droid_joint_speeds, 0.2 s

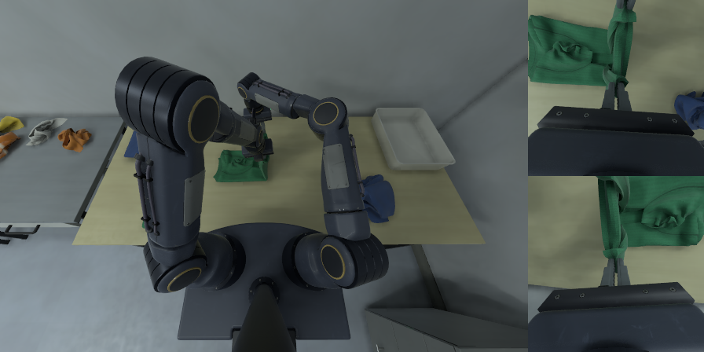R joints -11 76 39 48 -64 88 -136, 600 8 196, 0 -18 -98, -4 98 -18, 4. L joints -49 45 -30 112 14 16 17, 460 6 196, 31 -17 -93, 4 -98 19, 4. Torso joints 578. Base. Head 0 62. Camera 38 1 812, 47 0 -88, 0 -100 0

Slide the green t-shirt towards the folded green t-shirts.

[-0.16, 0.10, -0.05, -0.18, -0.01, 0.11, 0.00, 0.98, 0.24, -0.14, 0.13, 0.11, -0.01, -0.09, -0.17, 0.98, 0.000, 0.000, 0.000, 0.00, 0.00, 0.00]
